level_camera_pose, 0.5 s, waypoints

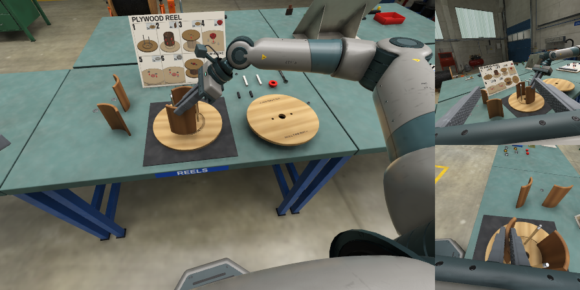R -125 430 482, -72 69 -6, -8 1 100, 12. L -416 248 225, 44 7 90, 90 -5 -43, 128. Base. Camera 1448, 0 79 61, 100 0 0
R469608370428569494492501600012 L396562306544507590590495457128 B500500500

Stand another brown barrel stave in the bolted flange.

R471609371428569492490501599001
